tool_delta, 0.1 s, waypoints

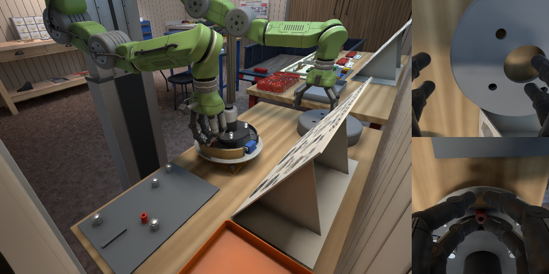R -10 341 538, 0 100 0, -76 0 65, 6, tips 18 -11 146, 18 10 147, -18 10 147, -18 -10 147. L 395 368 773, 0 100 1, 76 0 -65, 110, tips 19 63 147, 18 -63 146, -18 -63 146, -18 63 146. Base. Camera 450, -3 53 85, 100 5 0

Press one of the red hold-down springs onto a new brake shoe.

R500501510500499500495t500505500i500494500m500494500r500506500 L500500499500499499499t500499500i500500500m500500500r500499500 B500500500
